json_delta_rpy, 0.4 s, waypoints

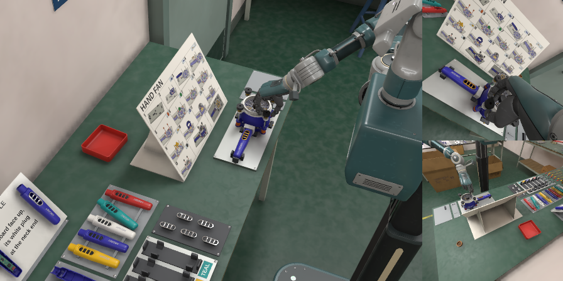R 375 -315 859, -1 -1 -100, 100 0 -1, 27, tips 14 26 124, 24 68 126, 6 68 125, -10 42 59, -22 41 53. Base. Camera 181 906 1963, 21 -66 -72, -94 -35 5

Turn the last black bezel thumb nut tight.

{"arm": {"position": {"x": -0.3, "y": 0.3, "z": 2.3}, "rotation": {"roll": 0.1, "pitch": 0.2, "yaw": 15.6}, "grip": 0.30, "thumb": {"thumb_x": 1.0, "thumb_y": -1.0, "thumb_z": 1.0}, "index": {"index_x": 0.0, "index_y": -0.1, "index_z": 0.0}, "middle": {"middle_x": 0.0, "middle_y": 0.5, "middle_z": 0.0}, "ring": {"ring_x": 0.0, "ring_y": -0.5, "ring_z": 6.0}, "little": {"little_x": 0.4, "little_y": -0.7, "little_z": 4.9}}, "base": {"forward": 0.2, "left": 0.2, "turn_left": 0.0}}
